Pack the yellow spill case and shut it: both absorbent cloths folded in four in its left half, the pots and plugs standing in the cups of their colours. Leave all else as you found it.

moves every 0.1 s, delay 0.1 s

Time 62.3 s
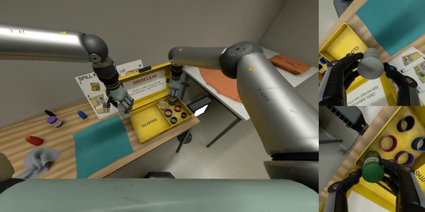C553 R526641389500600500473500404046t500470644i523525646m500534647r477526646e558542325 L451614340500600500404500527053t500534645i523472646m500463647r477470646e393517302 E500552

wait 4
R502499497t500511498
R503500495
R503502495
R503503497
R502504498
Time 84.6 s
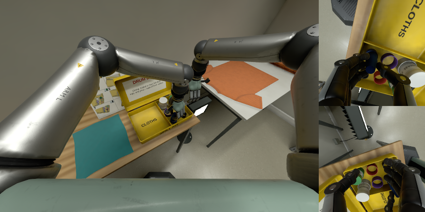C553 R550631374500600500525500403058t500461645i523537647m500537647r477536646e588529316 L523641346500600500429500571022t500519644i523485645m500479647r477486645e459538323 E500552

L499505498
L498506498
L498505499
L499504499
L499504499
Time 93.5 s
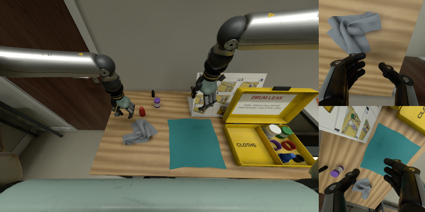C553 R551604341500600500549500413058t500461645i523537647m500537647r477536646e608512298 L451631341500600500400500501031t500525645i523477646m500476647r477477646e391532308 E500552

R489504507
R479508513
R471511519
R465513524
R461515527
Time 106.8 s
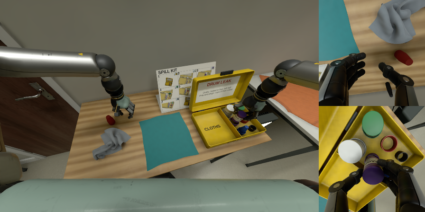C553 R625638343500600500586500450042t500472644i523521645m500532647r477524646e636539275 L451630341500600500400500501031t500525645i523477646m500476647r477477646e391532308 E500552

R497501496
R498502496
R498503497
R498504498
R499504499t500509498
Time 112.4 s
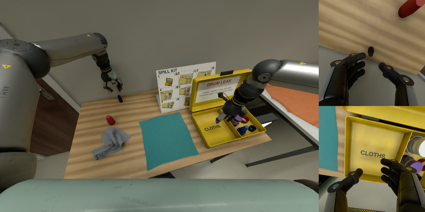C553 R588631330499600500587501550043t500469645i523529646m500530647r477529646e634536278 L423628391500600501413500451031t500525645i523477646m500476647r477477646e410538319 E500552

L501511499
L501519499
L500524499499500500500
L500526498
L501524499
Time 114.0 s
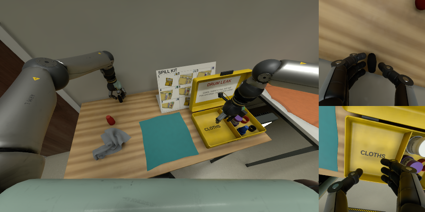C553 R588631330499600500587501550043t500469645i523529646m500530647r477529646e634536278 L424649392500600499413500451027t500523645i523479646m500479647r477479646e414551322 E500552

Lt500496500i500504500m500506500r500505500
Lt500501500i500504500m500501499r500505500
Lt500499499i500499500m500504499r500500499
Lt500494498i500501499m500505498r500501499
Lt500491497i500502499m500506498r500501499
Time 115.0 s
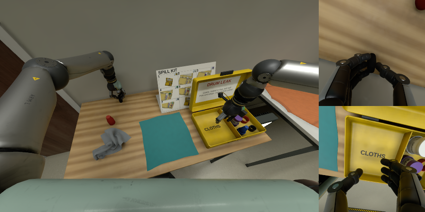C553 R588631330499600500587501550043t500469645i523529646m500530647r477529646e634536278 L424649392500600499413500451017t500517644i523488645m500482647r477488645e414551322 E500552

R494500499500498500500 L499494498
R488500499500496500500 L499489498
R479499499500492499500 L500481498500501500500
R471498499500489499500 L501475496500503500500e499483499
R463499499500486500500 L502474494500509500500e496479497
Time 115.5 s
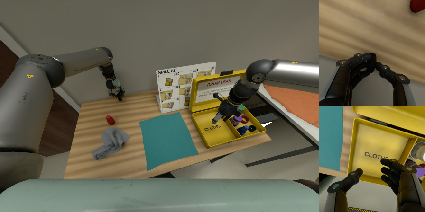C553 R579631330500600500580500559043t500469645i523529646m500530647r477529646e630534284 L424642391500600500412500452017t500517644i523489645m500482647r477489645e412546321 E500552

R457499499500484500500 L504477492500515500500
R456499499500483500500 L507484489500521500500
R457499499500483500500e471492530 L509489487500526499500
R461500499500485500500e473492526 L510494485500529500500
R467499499501487500500e476494521 L511495485500530500500m500510497
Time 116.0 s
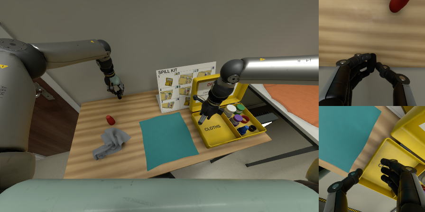C553 R559631330501600500561500579043t500469645i523529646m500530647r477529646e619530296 L428634387500600500401500486017t500517644i523489645m500482647r477489645e408538318 E500552

R476499499501491501500e483497514 L512495485500531499500
R486499498500495501500 L512495485500530499500e496495497
R494499498500497500500 L511496485500530500500e496499498
R499499499500499500500 L511496486500530500500e498496498
L510496488500527500500
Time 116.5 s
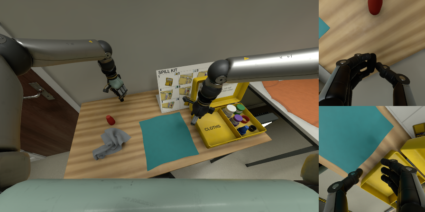C553 R550631330501600500550500586043t500469645i523529646m500530647r477529646e611528303 L435632379500600500413500549017t500517644i523489645m500482647r477489645e404532315 E500552

L508496489500522500500
R500500499 L506497491500516500500e499502500
L504498494500510500500e499506501
L501499497500505500500
hold
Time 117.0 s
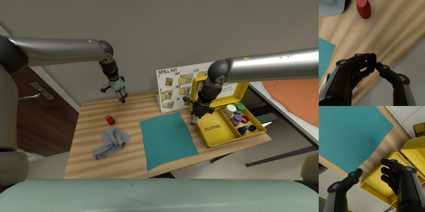C553 R550630330500600500551500586043t500469645i523529646m500530647r477529646e611528303 L437630375500600500429500571017t500517644i523489645m500482647r477489645e402531314 E500552

hold
L501499498
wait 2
L500499499
L501499499
hold
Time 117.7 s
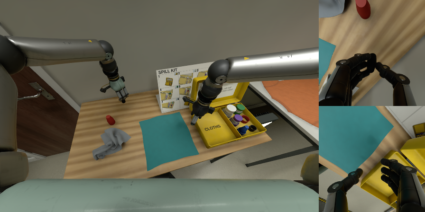C553 R550630330500600500551500586043t500469645i523529646m500530647r477529646e611528303 L438630375500600500429500571017t500517644i523489645m500482647r477489645e403531314 E500552

hold
hold
B500500503
B500500513
B500500528
B500500543
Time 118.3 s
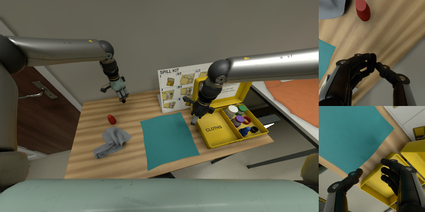C553 R550631330500600500551500586043t500469645i523529646m500530647r477529646e610528303 L438630375500600500429500571017t500517644i523489645m500482647r477489645e402531314 E500552

B500501554
B500501561
Lt500495499m500510496 B500501568
B500500571
B500500571
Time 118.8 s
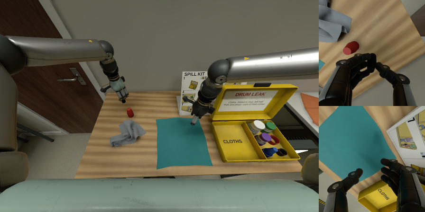C553 R550630330500600500551500586043t500469645i523529646m500530647r477529646e613528300 L438630375500600500429500571017t500517644i523489645m500482647r477489645e405531317 E500552

B500501568
B500501562
B500500551
B500500541
B500500528
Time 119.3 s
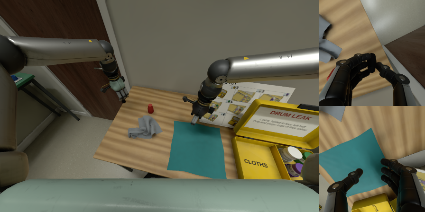C553 R550630330501600500551500586043t500469645i523529646m500530647r477529646e611528303 L438630375500600500429500571017t500517645i523489645m500483647r477489645e403531314 E500552

B500500513
hold
hold
R495499502 B500500500
R488498506
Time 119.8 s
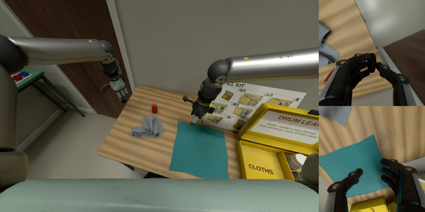C553 R550630330500600500551500586043t500469645i523529646m500530647r477529646e611528303 L438630375500600500429500571017t500517645i523489645m500483647r477489645e402531314 E500552

R478498512
R470497517
R463496522
R458496524
R455496525
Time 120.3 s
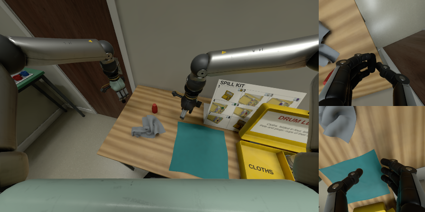C553 R532629341501600500551500586043t500469645i523529646m500530647r477529646e593528314 L438630375500600500429500571017t500517645i523489645m500483647r477489645e403531314 E500552

R456496525500500501500
R456496526
R457496526
R457496526
R458496525e446498504
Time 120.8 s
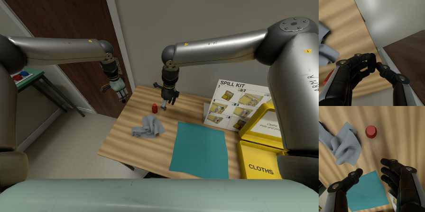C553 R508627357500600499551500586043t500469645i523529646m500530647r477529646e568529322 L438630375500600500429500571017t500517645i523489645m500483647r477489645e403531314 E500552

R462496522e448495500
R469496518e457501499
R478497513e469505499
R487499508e479505499
R495499503
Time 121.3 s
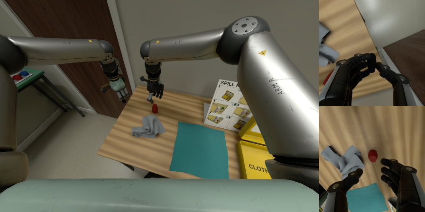C553 R493626366500600500551500586043t500469645i523529646m500530647r477529646e548529321 L438630375500600500429500571017t500517645i523489645m500483647r477489645e403531314 E500552

R500499500
hold
hold
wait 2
R502499498
R503500498
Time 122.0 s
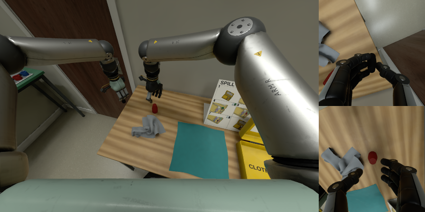C553 R492626367500600500551500586043t500469645i523529646m500530647r477529646e547529321 L438630375500600500429500571017t500517645i523489645m500483647r477489645e403531314 E500552

hold
hold
hold
R501504499
R501511499
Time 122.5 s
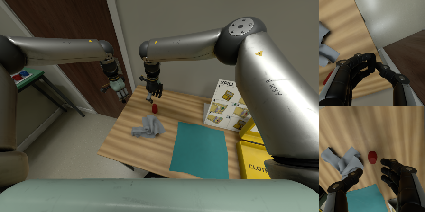C553 R493627367500600500551500586043t500469645i523529646m500530647r477529646e547529321 L438630375500600500429500571017t500517645i523489645m500483647r477489645e403531314 E500552

R502519499
R503525499
R502526499
R502526498
R501522499
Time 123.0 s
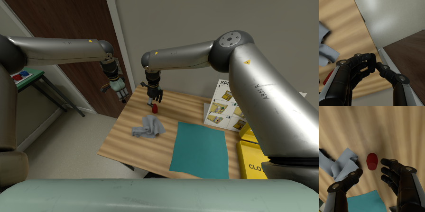C553 R493640367500600500551500586043t500469645i523529646m500530647r477529646e546537323 L438630375500600500429500571017t500517645i523489645m500483647r477489645e403531314 E500552

R501519499500500501500
R501514498
R501509499
R501504499
hold
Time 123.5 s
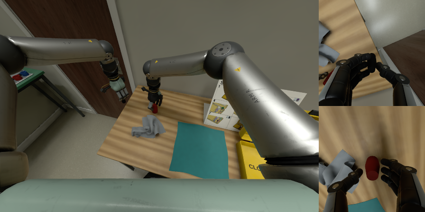C553 R493648367500600500550500586043t500469645i523529646m500530647r477529646e545542323 L438630375500600500429500571017t500517645i523489645m500483647r477489645e403531314 E500552

hold
Rt500502500i500499500m500498500r500499500
Rt500505500i500495500m500495500r500495500
Rt500509500i500492500m500491500r500492500
Rt500507500i500490500m500493500r500490500
Rt500503499i500499500m500499500r500499500
Rt500504498i500501499m500498499r500501499
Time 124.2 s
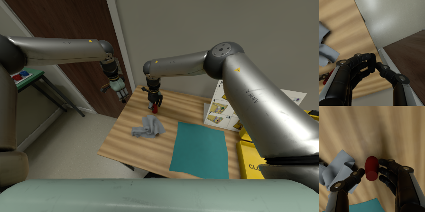C553 R493647367500600500550500586032t500475645i523522646m500524647r477523647e545542323 L438630375500600500429500571017t500517645i523489645m500483647r477489645e403531314 E500552

Rt500507497i500501499m500497498r500501499
Rt500506498
Rt500507499i500497500m500493499r500497500
Rt500505499m500492499
hold
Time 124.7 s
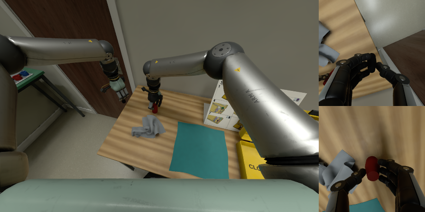C553 R493647367500600500550500586030t500478644i523522646m500525646r477522646e545542323 L438630375500600500429500571017t500517645i523489645m500483647r477489645e403531314 E500552

R502498499t500506499i500498500m500491498r500498500 L501498498t500493497i500501500m500509497
R501494499 L502497494500502500500
R501487498r500498500 L504495488500504500500
R503479496i500499500m500490498 L507491479500506500500
R507472494 L509487471500509500500
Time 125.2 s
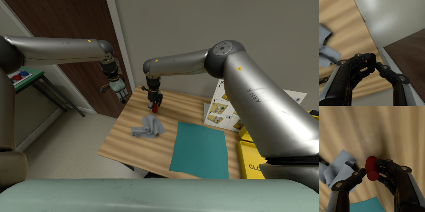C553 R493645367500600500551500586029t500478644i523519646m500525647r477519646e546540323 L439630372500600500432500573017t500517644i523489645m500482647r477489645e402530313 E500552

R514469488 L511485464500511500500
R522471482t500507498i500498500r500499500 L513484460500513500500
R530476476 L514483458500514500500
R536481471 L513483459499514500500e491487488
R540484467 L513483459499514500500e493486488
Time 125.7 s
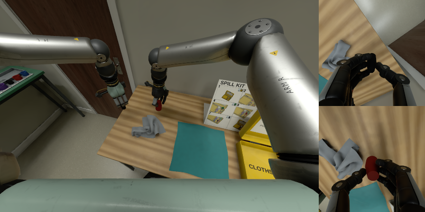C553 R504630358500600500551500586029t500478645i523517646m500525647r477517646e565527321 L445621352500600501451499587017t500517644i523489645m500482647r477489645e392523304 E500552

R541484466t500507498m500489497r500499500 L513483458499513500500
R541485466 L512484462499512500500
R540485467500500499500 L509487469499510500500
R540485467 L507491478500507500500
R540485467 L504494486500505500500
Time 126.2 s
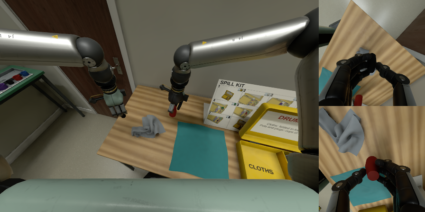C553 R525622340500600501551499586029t500478645i523517646m500525647r477516646e591519312 L450613333500600500472500596017t500517644i523489645m500482647r477489645e388518299 E500552

R541485467 L503497492
R540486468
R536487470
R530489475e527497476
R521491482e519496481
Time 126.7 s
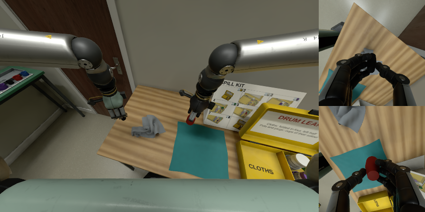C553 R546614323499600500551500586029t500478645i523517646m500525647r477516646e612517297 L451612330500600500475500597017t500517644i523489645m500482647r477489645e388518299 E500552

R513494488
R506497493
hold
hold
hold
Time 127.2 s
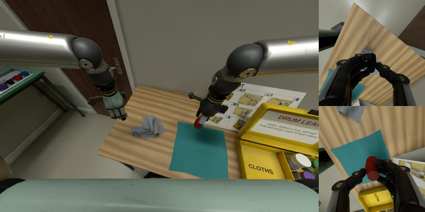C553 R551613319500600500551500586029t500478645i523517646m500525647r477516646e616517294 L451613330500600500475500597017t500517644i523489645m500482647r477489645e388518299 E500552

hold
hold
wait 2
B500498498
R499499499 B499492493
B497483484
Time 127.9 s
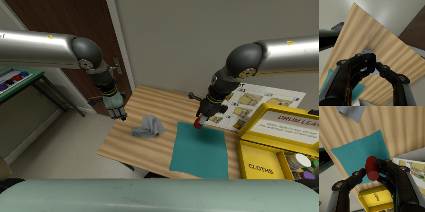C553 R551613319500600500551500586029t500478645i523517646m500525647r477516646e617517293 L451613330500600500475500597017t500517644i523489645m500482647r477489645e389518300 E500552

B496474475
B494466467
B493458459
B491451452
B490446447
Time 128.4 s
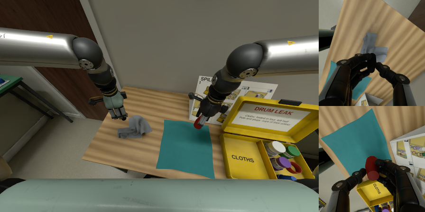C553 R551613318500600500551500586029t500478645i523517646m500525647r477516646e617517293 L452613330500600500475500597017t500517644i523489645m500482647r477489645e389518299 E500552

B489441442
Rm500488497 B488439439
B487435435
B486433433
B486432433
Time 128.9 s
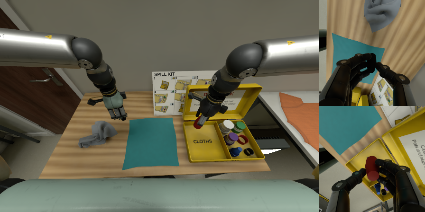C553 R551613318500600500551500586029t500478645i523517646m500525647r477516646e622517289 L451613330500600500475500597017t500517644i523489645m500482647r477489645e394518301 E500552

B487434434
L499499498t500495498 B487435435
B488437438
B489441442
B490447447
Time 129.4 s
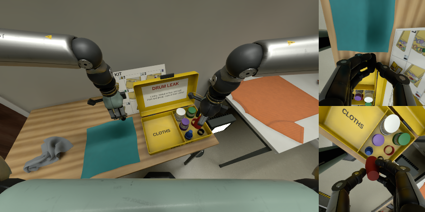C553 R550613318500600500551500586029t500478645i523517646m500525647r477516646e619517291 L451613330500600500475500597017t500517644i523489645m500482647r477489645e392518301 E500552

B491452452
B493460460
B494467468
B496475476
B497484484
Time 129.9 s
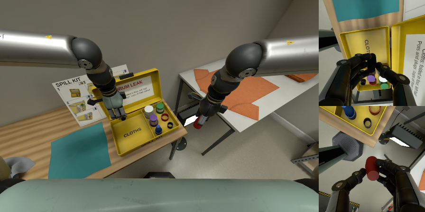C553 R550613319499600500551500586029t500478645i523517646m500525647r477516646e615517293 L450613330500600500475500597017t500517644i523489645m500482647r477489645e388518300 E500552

B499492491
hold
R498499499500500499500
hold
hold
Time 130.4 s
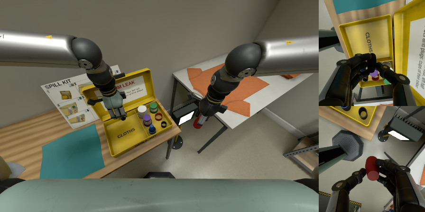C553 R551613319500600500551500586029t500478645i523517646m500525647r477516646e615517294 L451613330500600500475500597017t500517644i523489645m500482647r477489645e388518299 E500552

hold
R496501502
R488502506
R478504513
R470506518
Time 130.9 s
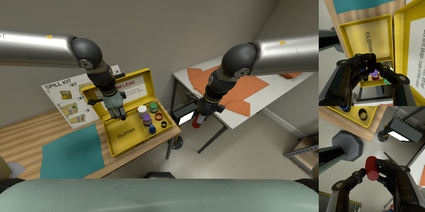C553 R548613320500600500551500586029t500478645i523517646m500525647r477516646e612517297 L451613330500600500475500597017t500517644i523489645m500482647r477489645e387518299 E500552

R464508522
R459510526
R457511527
R457510527501500501500e455506523
R458510526e456506519
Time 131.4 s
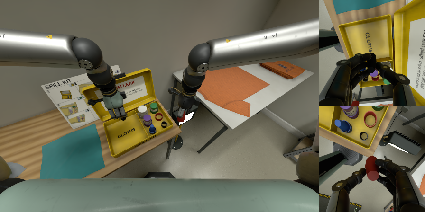C553 R529619334501600499551500586029t500478645i523517646m500525647r477516646e592518311 L451613330500600500475500597017t500517644i523489645m500482647r477489645e388518299 E500552

R459510526
R460511526
R462513524
R470517518
R479520513
